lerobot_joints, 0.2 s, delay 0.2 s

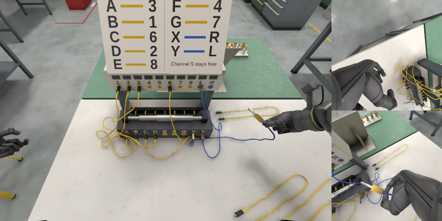R joints 68 98 -81 128 87 -50 98, 393 -311 251, 6 76 -64, 54 -57 -62, 0, tips 14 31 91, 16 44 92, 6 37 53, -9 36 47, -18 35 43. L joints 105 107 -120 97 -51 68 -95, 357 441 239, 36 -92 -16, 0 -18 98, 23, tips 14 -15 91, 14 -64 92, 6 -37 62, -8 -34 55, -18 -33 50. Torso joints 864. Base. Head 0 53. Camera 126 0 676, 61 0 -80, 0 -100 0
{"right_j1.pos": 68.1, "right_j2.pos": 97.7, "right_j3.pos": -81.3, "right_j4.pos": 128.3, "right_j5.pos": 86.6, "right_j6.pos": -50.4, "right_j7.pos": 98.3, "right_grip.pos": 0, "right_thumb_x.pos": 13.9, "right_thumb_y.pos": 30.8, "right_thumb_z.pos": 90.8, "right_index_x.pos": 15.9, "right_index_y.pos": 43.7, "right_index_z.pos": 91.5, "right_middle_x.pos": 5.7, "right_middle_y.pos": 37.3, "right_middle_z.pos": 52.8, "right_ring_x.pos": -8.9, "right_ring_y.pos": 36.0, "right_ring_z.pos": 47.0, "right_little_x.pos": -18.3, "right_little_y.pos": 35.1, "right_little_z.pos": 42.7, "left_j1.pos": 104.5, "left_j2.pos": 107.3, "left_j3.pos": -119.8, "left_j4.pos": 96.8, "left_j5.pos": -50.7, "left_j6.pos": 68.1, "left_j7.pos": -94.9, "left_grip.pos": 29, "left_thumb_x.pos": 13.6, "left_thumb_y.pos": -14.5, "left_thumb_z.pos": 90.7, "left_index_x.pos": 13.5, "left_index_y.pos": -63.9, "left_index_z.pos": 91.5, "left_middle_x.pos": 5.5, "left_middle_y.pos": -36.7, "left_middle_z.pos": 62.2, "left_ring_x.pos": -8.4, "left_ring_y.pos": -34.1, "left_ring_z.pos": 55.1, "left_little_x.pos": -18.0, "left_little_y.pos": -33.0, "left_little_z.pos": 50.1, "t1.pos": 864.0, "forward.pos": 0.0, "left.pos": 0.0, "turn_left.pos": 0.0, "pan.pos": -0.1, "tilt.pos": 52.6}

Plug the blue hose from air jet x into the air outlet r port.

{"right_j1.pos": 68.6, "right_j2.pos": 92.3, "right_j3.pos": -79.3, "right_j4.pos": 128.4, "right_j5.pos": 81.6, "right_j6.pos": -51.9, "right_j7.pos": 127.5, "right_grip.pos": 0, "right_thumb_x.pos": 16.3, "right_thumb_y.pos": 43.9, "right_thumb_z.pos": 83.1, "right_index_x.pos": 18.8, "right_index_y.pos": 31.3, "right_index_z.pos": 83.5, "right_middle_x.pos": 5.7, "right_middle_y.pos": 37.4, "right_middle_z.pos": 52.8, "right_ring_x.pos": -8.6, "right_ring_y.pos": 35.8, "right_ring_z.pos": 47.0, "right_little_x.pos": -17.9, "right_little_y.pos": 35.1, "right_little_z.pos": 42.7, "left_j1.pos": 104.5, "left_j2.pos": 107.3, "left_j3.pos": -119.8, "left_j4.pos": 96.8, "left_j5.pos": -50.7, "left_j6.pos": 68.2, "left_j7.pos": -94.9, "left_grip.pos": 29, "left_thumb_x.pos": 13.2, "left_thumb_y.pos": -13.7, "left_thumb_z.pos": 91.4, "left_index_x.pos": 13.5, "left_index_y.pos": -64.3, "left_index_z.pos": 91.5, "left_middle_x.pos": 5.5, "left_middle_y.pos": -36.7, "left_middle_z.pos": 62.3, "left_ring_x.pos": -8.6, "left_ring_y.pos": -34.2, "left_ring_z.pos": 54.3, "left_little_x.pos": -17.8, "left_little_y.pos": -33.1, "left_little_z.pos": 49.6, "t1.pos": 864.0, "forward.pos": 0.0, "left.pos": 0.0, "turn_left.pos": 0.0, "pan.pos": -0.1, "tilt.pos": 52.6}
